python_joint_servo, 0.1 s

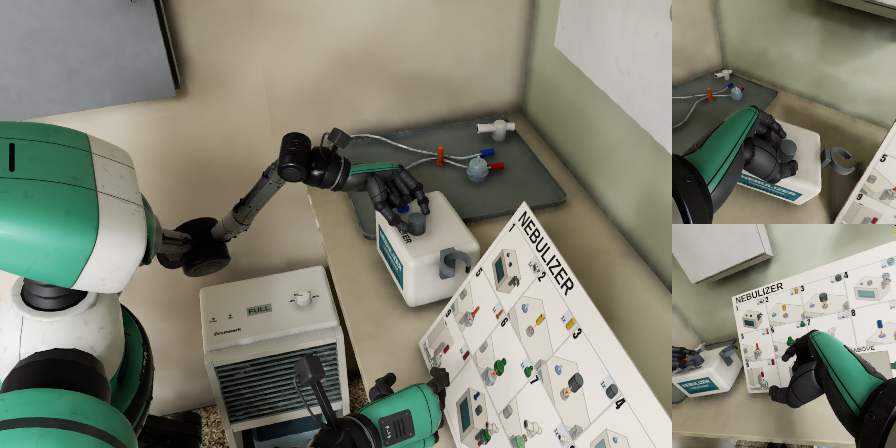R joints 42 73 -30 138 44 -35 99, 500 -100 144, 26 81 -52, 96 -19 20, 28, tips 15 17 125, 15 76 125, 6 44 74, -10 40 66, -21 39 60. L joints 37 33 -2 127 29 -86 80, 579 221 144, 49 -58 -65, -77 -63 -2, 25, tips 15 -19 124, 15 -74 125, 7 -43 74, -10 -40 66, -21 -39 59. Torso joints 174. Base. Camera 363 -643 867, 8 77 -64, 99 -15 -7
right.servo_j([0.738, 1.282, -0.524, 2.411, 0.771, -0.616, 1.721])
right.gripper.move(0.028)
right.move_thumb(0.015, 0.017, 0.125)
right.move_index(0.015, 0.076, 0.125)
right.move_middle(0.006, 0.044, 0.074)
right.move_ring(-0.010, 0.040, 0.066)
right.move_little(-0.021, 0.039, 0.060)
left.servo_j([0.650, 0.575, -0.042, 2.217, 0.514, -1.494, 1.388])
left.gripper.move(0.025)
left.move_thumb(0.015, -0.019, 0.124)
left.move_index(0.015, -0.074, 0.125)
left.move_middle(0.007, -0.043, 0.074)
left.move_ring(-0.010, -0.040, 0.066)
left.move_little(-0.021, -0.039, 0.059)
torso.move(0.174)
base.move(0.000, 0.000, 0.000)

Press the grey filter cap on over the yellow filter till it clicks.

right.servo_j([0.737, 1.283, -0.524, 2.410, 0.771, -0.615, 1.721])
right.gripper.move(0.029)
right.move_thumb(0.015, 0.016, 0.125)
right.move_little(-0.020, 0.039, 0.060)
left.servo_j([0.641, 0.574, -0.041, 2.219, 0.510, -1.488, 1.388])
left.move_little(-0.021, -0.040, 0.059)
